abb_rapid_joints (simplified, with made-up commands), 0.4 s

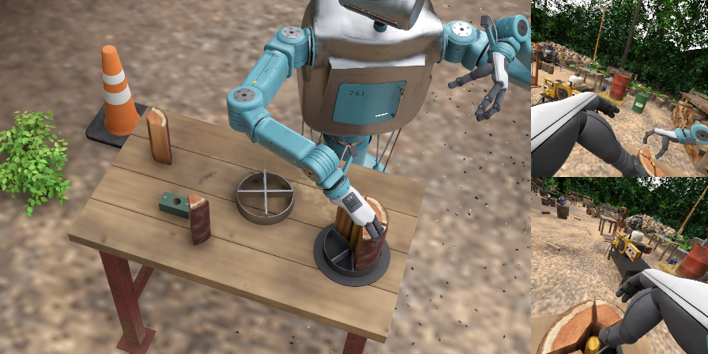R joints 111 34 -86 74 104 -57 19, 657 -102 984, -16 36 -92, 90 44 1, 62, tips 15 7 125, 21 84 125, 4 84 126. L joints 99 52 -27 133 75 -86 110, 465 139 1208, 31 -82 -49, -95 -29 -11, 96, tips 15 12 123, 21 -106 124, 4 -106 125. Torso joints 178. Base. Camera 1598 -474 2391, -61 7 -79, 8 100 3
T_ROB_R: MoveAbsJ [111.4,34.2,-85.5,74.1,103.7,-57.2,19.4], v10, fine, tool0;
T_ROB_R: g_MoveTo 61.7;
T_ROB_R: Set_thumb [15.4,7.5,124.6];
T_ROB_R: Set_index [21.5,84.2,125.4];
T_ROB_R: Set_middle [3.9,84.2,125.7];
T_ROB_L: MoveAbsJ [98.5,51.6,-27.1,132.8,74.7,-86.5,109.6], v10, fine, tool0;
T_ROB_L: g_MoveTo 96.0;
T_ROB_L: Set_thumb [15.1,11.9,123.1];
T_ROB_L: Set_index [21.2,-105.6,124.3];
T_ROB_L: Set_middle [4.1,-106.1,125.3];
Set_torso [178.1];
Set_base [0.0,0.0,0.0];

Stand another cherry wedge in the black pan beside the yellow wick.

T_ROB_R: MoveAbsJ [110.5,56.7,-82.8,97.2,93.8,-48.2,18.4], v300, fine, tool0;
T_ROB_R: g_MoveTo 66.8;
T_ROB_R: Set_thumb [15.4,5.3,124.6];
T_ROB_R: Set_index [21.4,87.3,125.3];
T_ROB_R: Set_middle [3.9,88.0,125.7];
T_ROB_L: MoveAbsJ [98.6,51.6,-27.1,132.9,74.7,-86.5,109.6], v10, fine, tool0;
Set_base [-0.1,0.1,0.0];
